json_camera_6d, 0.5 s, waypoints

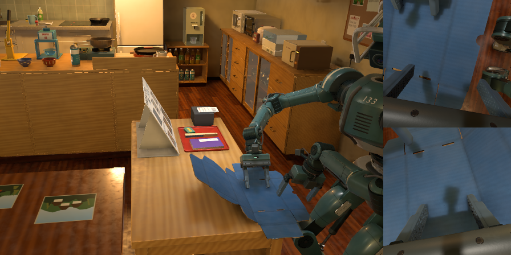R 258 226 1377, 5 96 -27, -99 2 -12, 69. L 371 244 1269, -29 78 55, 96 20 22, 110. Base. Camera 847, 3 -92 -40
{"right": {"position": [0.258, 0.226, 1.377], "rotation": [0.107, -0.277, -0.955, -0.993, 0.022, -0.118], "gripper": 0.069}, "left": {"position": [0.371, 0.244, 1.269], "rotation": [-0.064, -0.590, 0.805, 0.956, 0.195, 0.219], "gripper": 0.110}, "base": [0.000, 0.000, 0.000]}

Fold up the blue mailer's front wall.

{"right": {"position": [0.259, 0.238, 1.382], "rotation": [0.104, -0.263, -0.959, -0.993, 0.024, -0.114], "gripper": 0.070}, "left": {"position": [0.347, 0.286, 1.305], "rotation": [-0.091, -0.451, 0.888, 0.821, 0.470, 0.323], "gripper": 0.110}, "base": [0.000, 0.000, 0.000]}
